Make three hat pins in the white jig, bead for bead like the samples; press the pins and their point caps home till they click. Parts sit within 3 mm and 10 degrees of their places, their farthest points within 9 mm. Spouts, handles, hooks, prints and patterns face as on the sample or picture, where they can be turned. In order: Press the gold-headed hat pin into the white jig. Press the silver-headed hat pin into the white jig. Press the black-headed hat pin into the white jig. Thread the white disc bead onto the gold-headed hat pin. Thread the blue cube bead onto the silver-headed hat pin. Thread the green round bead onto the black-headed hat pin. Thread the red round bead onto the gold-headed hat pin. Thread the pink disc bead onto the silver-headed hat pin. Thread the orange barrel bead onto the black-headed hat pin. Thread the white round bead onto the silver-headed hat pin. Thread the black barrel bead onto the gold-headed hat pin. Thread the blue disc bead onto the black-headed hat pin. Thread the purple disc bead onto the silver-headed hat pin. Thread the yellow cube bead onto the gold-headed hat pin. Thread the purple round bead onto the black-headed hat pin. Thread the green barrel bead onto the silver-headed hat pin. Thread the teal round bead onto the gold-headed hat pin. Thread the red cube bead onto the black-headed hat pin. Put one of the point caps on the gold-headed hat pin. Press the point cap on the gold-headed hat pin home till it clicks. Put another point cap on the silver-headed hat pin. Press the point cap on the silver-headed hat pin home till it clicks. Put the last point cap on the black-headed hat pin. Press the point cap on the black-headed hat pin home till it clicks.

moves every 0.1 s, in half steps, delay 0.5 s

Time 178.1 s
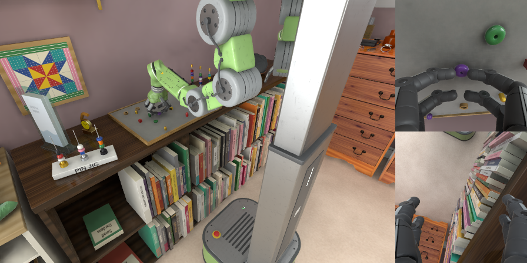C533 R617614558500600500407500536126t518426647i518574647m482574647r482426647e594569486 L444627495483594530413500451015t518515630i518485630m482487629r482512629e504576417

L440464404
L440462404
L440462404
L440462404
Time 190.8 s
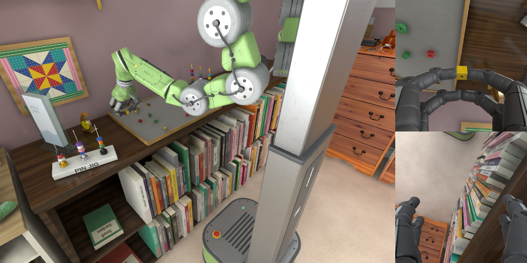C533 R617613557500600500407500536126t518426647i518574647m482574647r482426647e594569486 L414606457472593525436501423010t518513630i518488631m482494629r482506629e500570410

L436470408499518502500
L435468410500516500500
L435468410500516500500
L437470411499516502500
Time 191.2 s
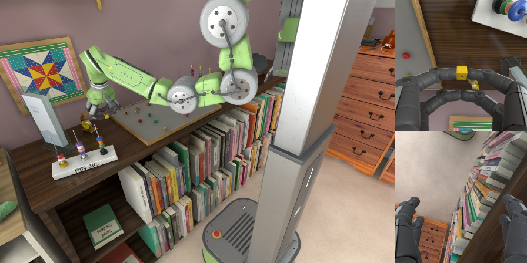C533 R617613557500600500407500536126t518426647i518574647m482574647r482426647e594569486 L400600438475593528427501432010t518513630i518488631m482494629r482506629e489566407

L440476413499514502500
L446482420499510502500
L460494440497506501500
L475506461
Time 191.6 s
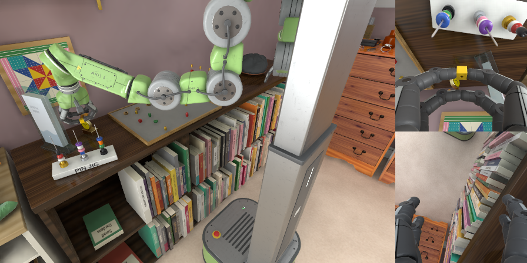C533 R617613557500600500407500536126t518426647i518574647m482574647r482426647e594569486 L387594420479593531419501442010t518513630i518488631m482494629r482506629e476560401

L489508481
hold
hold
hold
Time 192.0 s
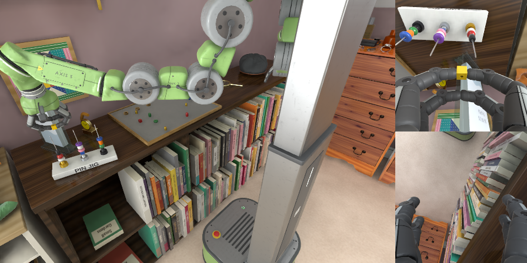C533 R616613557500600500407500536126t518426647i518574647m482574647r482426647e594569486 L374590403482593533413501450010t518513630i518488631m482494629r482506629e461551393

hold
hold
L505500503
hold
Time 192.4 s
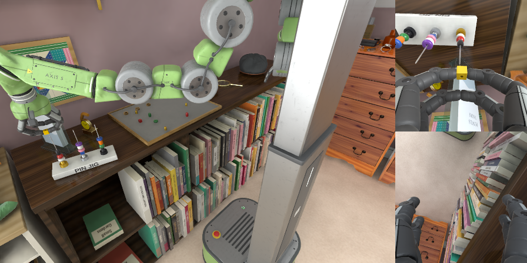C533 R616613557500600500407500536126t518426647i518574647m482574647r482426647e594569486 L372591399482593532413500451010t518513630i518488631m482494629r482506629e458549391

hold
hold
L503506499
L503516499
L503520499
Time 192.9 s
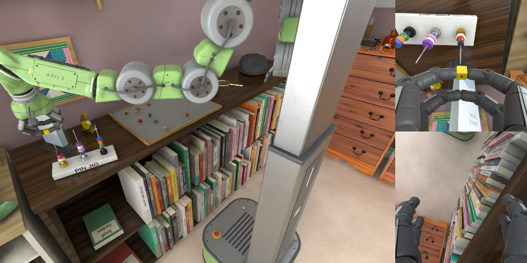C533 R616613557500600500407500536126t518426647i518574647m482574647r482426647e594569486 L372591400482593532413500450010t518513630i518488631m482494629r482506629e458549391

L502514501
L502506501
hold
hold
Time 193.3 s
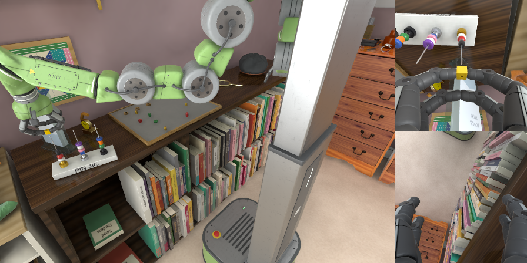C533 R617613557500600500407500536126t518426647i518574647m482574647r482426647e594569486 L372593400482593532413500450010t518513630i518488631m482494629r482506629e458551391

hold
hold
hold
L504496497
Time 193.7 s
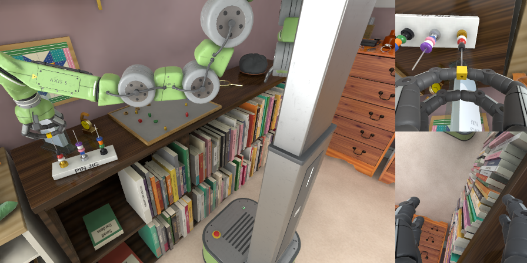C533 R616613557500600500407500536126t518426647i518574647m482574647r482426647e594569486 L372595400482593532413500450010t518513630i518488631m482494629r482506629e459552391

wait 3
L502516501
L502534501
L503550499
L503552499500502500500
L504546500
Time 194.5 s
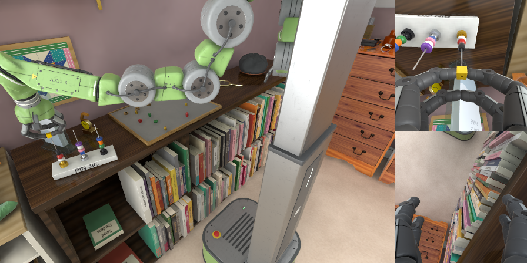C533 R616613557500600500407500536126t518426647i518574647m482574647r482426647e594569486 L372595400482593532413500450010t518513630i518488631m482494629r482506629e459552391

L503532499t500497498i500505497m500503498r500497498
L503516499t500499499i500502499m500501499r500499499
Lt500501500i500499500m500499500r500501500
Lt500501500m500499500r500501500
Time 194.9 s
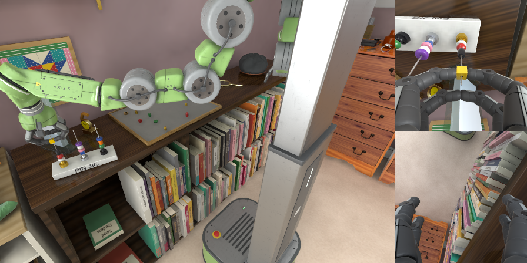C533 R616613557500600500407500536126t518426647i518574647m482574647r482426647e594569486 L372603400482593532413500450010t518513630i518488631m482494629r482506629e459554391

Lt500502500i500498500m500498500r500502500
Lt500503500i500498500m500498500r500502500
Lt500506500i500494500m500493500r500507500
Lt500506500i500493500m500489501r500512501
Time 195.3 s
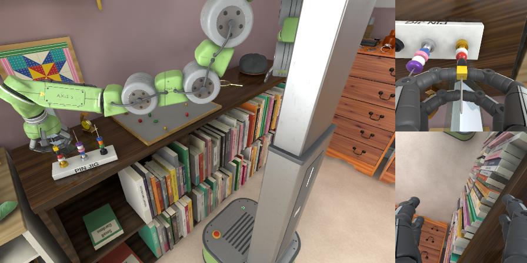C533 R616613557500600500407500536126t518426647i518574647m482574647r482426647e594569486 L372609400482593532413500451010t518514630i518487631m482493629r482506629e459558391

Lt500503500i500495500m500490501
Lm500493501
hold
hold
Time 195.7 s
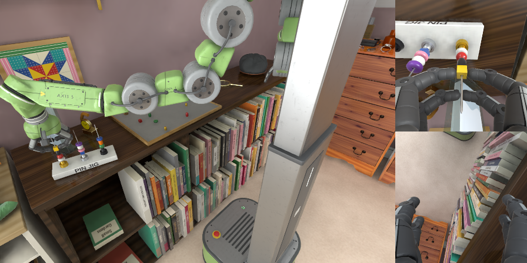C533 R616613557500600500407500536126t518426647i518574647m482574647r482426647e594569486 L372609400482593532413500451016t518517631i518485631m482491630r482508630e460558391

Lr500501500
hold
hold
hold
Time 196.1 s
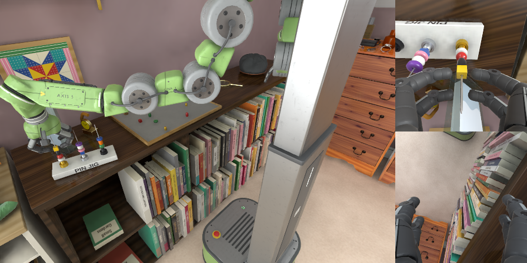C533 R616613557500600500407500536126t518426647i518574647m482574647r482426647e594569486 L372609400482593532413500451025t518521631i518479631m482480631r482520631e460558391

L503472499
L504444502
L508414511e500472504
L517406524502500501500e504474511
L534428554504500502500
L551468583504500502500m500499500
L561502599505498503500
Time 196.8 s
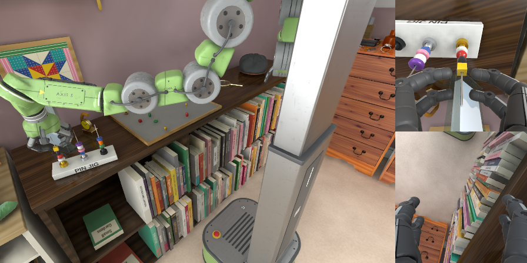C533 R616613557501600500407500536126t518426647i518574647m482574647r482426647e594569486 L372605400482593532413500451025t518521631i518479631m482480631r482521631e460557391

L561514603505498503500
L561522603506498501500
L559524602506500501500
L557524601506500501500
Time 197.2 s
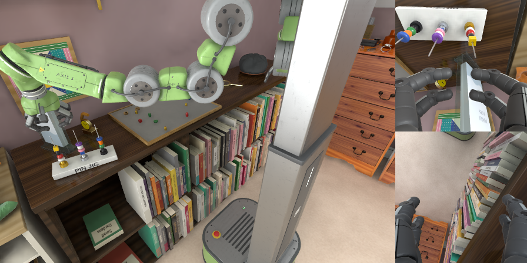C533 R616613557501600500407500536126t518426647i518574647m482574647r482426647e594569486 L377590407481592533413500451025t518521631i518479631m482480631r482521631e462553393

L556524603505500503500r500501500
L555522602505498503500
L554522604507498504500
L552522603
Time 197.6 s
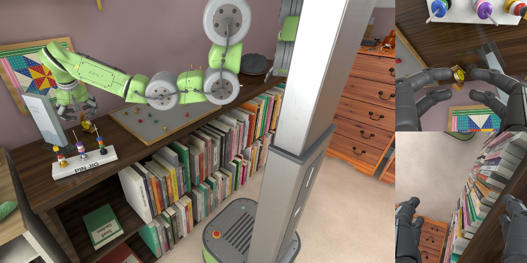C533 R617613557501600500407500536126t518426647i518574647m482574647r482426647e594569486 L389593428478591536414499449025t518521631i518479631m482479631r482521631e474560401

L549524604505500503500
L547522603505498503500
L547522605507498504500t500501500i500499500m500499500
L545522604
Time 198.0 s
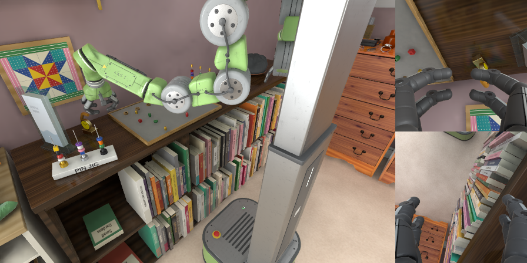C533 R617613557501600500407500536126t518426647i518574647m482574647r482426647e594569486 L401599453475589539415499448025t518521631i518479631m482479631r482521631e487568409

L542522605505500503500
L542522605507498504500
L541522607507498504500
L539522606507498504500
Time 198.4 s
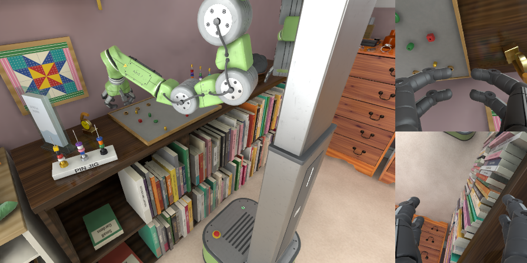C533 R617613557500600500407500536126t518426647i518574647m482574647r482426647e594569486 L411604474473587541415499447026t518521631i518479631m482479631r482521631e493571414

L539520608
L537522607505498503500
L534520608507498504500
L531522609507498504500
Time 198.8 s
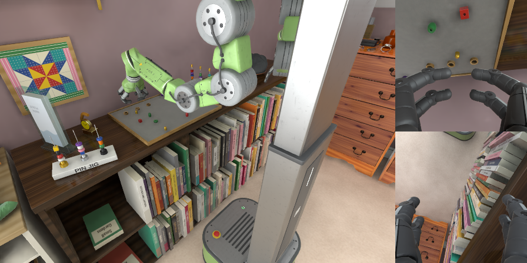C533 R617613558500600500407500536126t518426647i518574647m482574647r482426647e594569486 L420608497471585544416499446027t518522631i518478631m482478631r482521631e495573420

L531520609
L531522609505500503500
L529520610507498504500t500501500i500499500r500501500
L525520604507498504500
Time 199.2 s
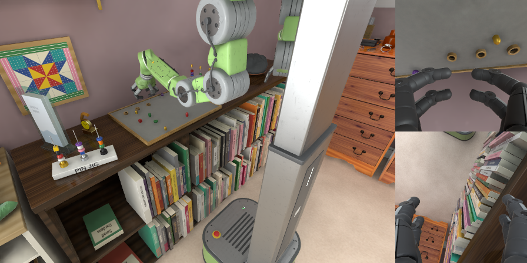C533 R617614558500600500407500536126t518426647i518574647m482574647r482426647e594569486 L426612517469583546417499445027t518522631i518478631m482478631r482521631e494572428

L522516596
L519514571504500502500
L512506548504500502500
L506504521
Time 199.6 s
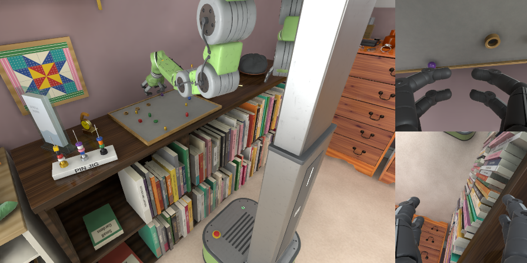C533 R617614558500600500407500536126t518426647i518574647m482574647r482426647e594569486 L433617540467581548417500444027t518522631i518478631m482478631r482521631e493569441

hold
hold
L497496496
hold
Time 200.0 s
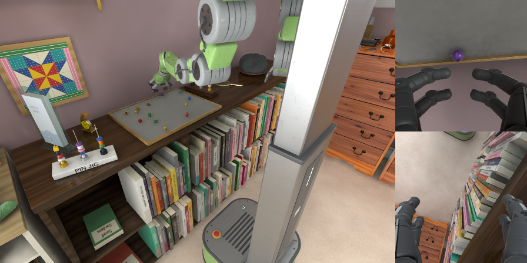C533 R617614558500600500407500536126t518426647i518574647m482574647r482426647e594569486 L438621559465579550418500443029t518522631i518477631m482478631r482522631e492561457

L499502497
L501516494
L503530490
L503536490
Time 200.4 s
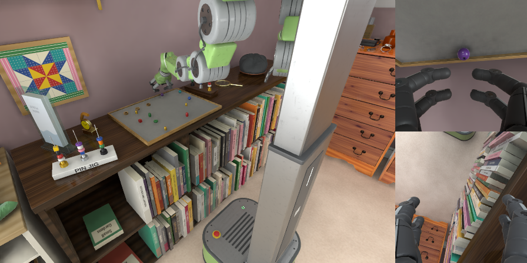C533 R617613557500600500407500536126t518426647i518574647m482574647r482426647e594569486 L438621560465579551418500443029t518522631i518477631m482478631r482522631e492561458

L501532494
L500518496
hold
hold
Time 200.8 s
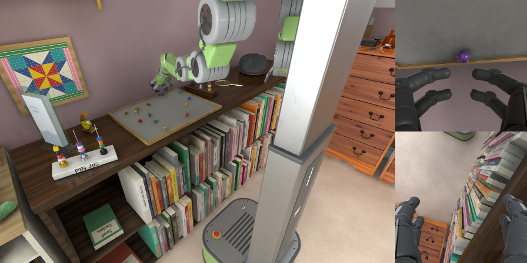C533 R617614558500600500407500536126t518426647i518574647m482574647r482426647e594569486 L438623560465579551418500443029t518522631i518477631m482478631r482522631e492561458

Lt500497500i500503500m500503500r500497500
Lt500495500i500509500m500505500r500491500
Lt500495500i500505500m500505500r500495500
Lt500496500i500505500m500505500r500495500
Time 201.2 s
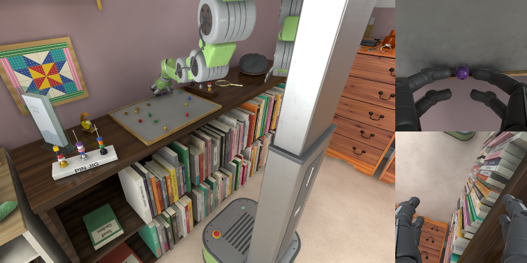C533 R617614558500600500407500536126t518426647i518574647m482574647r482426647e594569486 L438629559465579551418500443029t518522631i518477631m482478631r482522631e491562459

Li500505500m500505500r500495500
Lt500498500m500505500
Lt500501499i500501499m500502499r500499499
Lt500499498i500503497m500503497r500498497
L499500497t500500498i500502498m500501498r500499498
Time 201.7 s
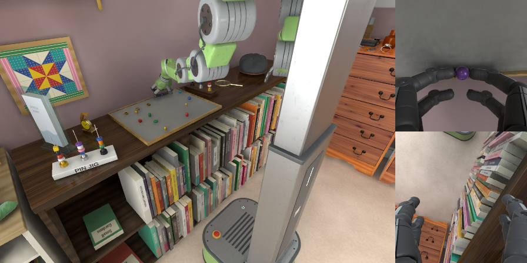C533 R617614558500600500407500536126t518426647i518574647m482574647r482426647e594569486 L438629559465579551418500443018t518518631i518483631m482482631r482516631e491562458

Lt500497499i500504499m500502499r500497499
Li500503500
Lt500497500
hold
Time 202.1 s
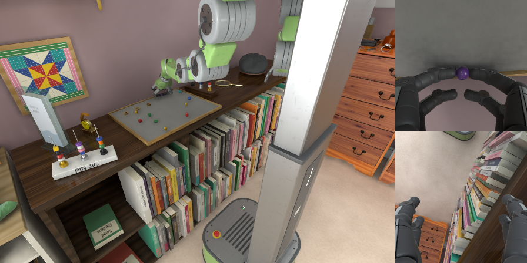C533 R617614558500600500407500536126t518426647i518574647m482574647r482426647e594569486 L438629559465579551418500443016t518517631i518485631m482487630r482513630e491562458

Li500503499
hold
hold
L498500495
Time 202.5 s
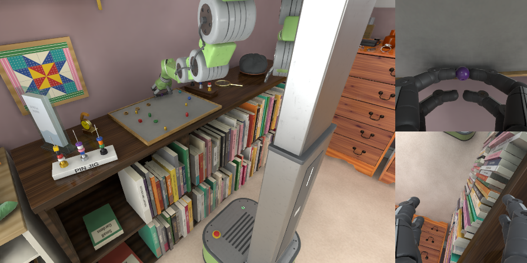C533 R617614558500600500407500536126t518426647i518574647m482574647r482426647e594569486 L438629559465579551418500443015t518517630i518486631m482489629r482510629e491562459

hold
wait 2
L496480485
L493462470
L486450446
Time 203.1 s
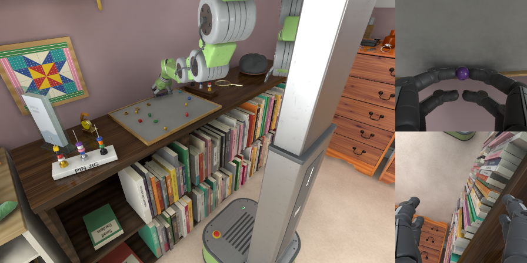C533 R617614558500600500407500536126t518426647i518574647m482574647r482426647e594569486 L438629559465579551418500443015t518517630i518486631m482489629r482510629e491562458

L482454422
L477460402
L475464392500502500500
L472468388i500504498m500501500
L471470386500502500500
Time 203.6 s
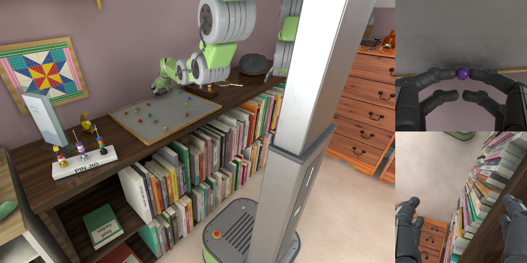C533 R617614558500600500407500536126t518426647i518574647m482574647r482426647e594569486 L437626556465579551418500443015t518517630i518486631m482489629r482510629e492564455

L471470386500502500500t500496499i500506498m500503500r500498500
L471470386
L469470385500502500500
L470470383e515512443
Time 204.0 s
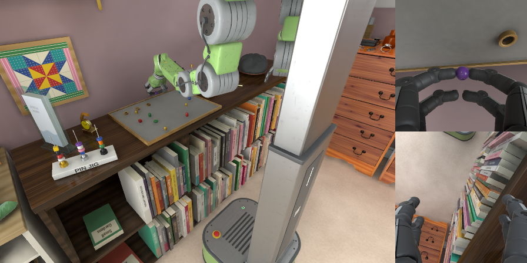C533 R617613557500600500407500536126t518426647i518574647m482574647r482426647e594569486 L432617536466579551417500444015t518517631i518486631m482489629r482510629e495572436

L470470383500502500500e514510449
L472470384
L470470383498502499500
L470470383
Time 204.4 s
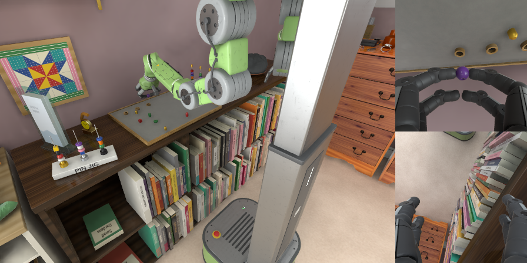C533 R617614558500600500407500536126t518426647i518574647m482574647r482426647e594569486 L427612516466579552416500445014t518516631i518486631m482491629r482509629e498574425

L469470385500502500500
L471470386500502500500
L472470384
L472470384498502499500
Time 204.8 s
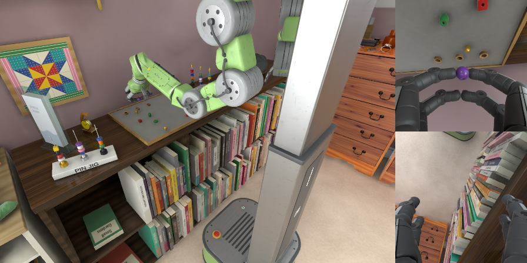C533 R617613557500600500407500536126t518426647i518574647m482574647r482426647e594569486 L421606492467578553416500446014t518516631i518486631m482492629r482508629e501576413

L470470383
L469470385500502500500
L471470386500502500500
L471470386i500504498m500499500
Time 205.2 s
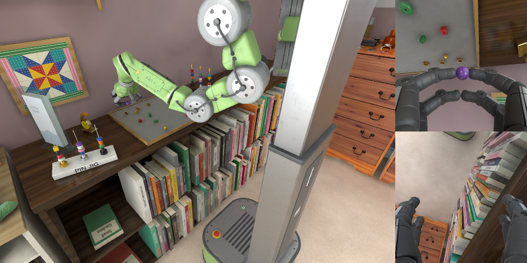C533 R617613557500600500407500536126t518426647i518574647m482574647r482426647e594569486 L415599469468578553415500448014t518516631i518486631m482492629r482508629e503575407

L474476389497502501500t500497498r500501500
L476482399
L482496422
L489506450
